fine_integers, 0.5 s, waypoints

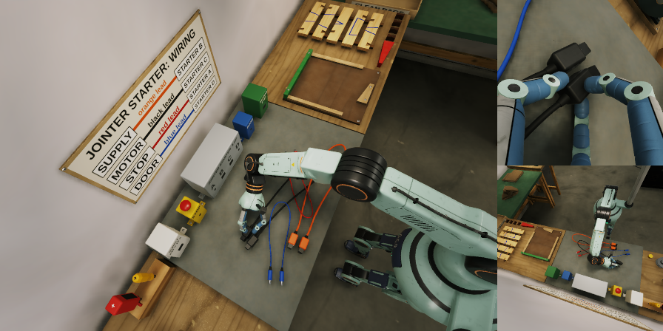R 570 204 35, -20 80 -57, 95 30 9, 22, tips 0 -23 146, 12 7 143, -17 12 146. Base. Camera 415 275 908, 29 -31 -91, -87 -48 -11
57031,20381,3462,-13094,-18842,-7862,2224,0,-2266,14596,1198,698,14272,-1688,1220,14551,0,0,0

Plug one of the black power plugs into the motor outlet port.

57015,20385,6187,-13092,-18839,-7851,494,0,-961,14091,303,375,13950,-85,-285,13600,-5,15,1
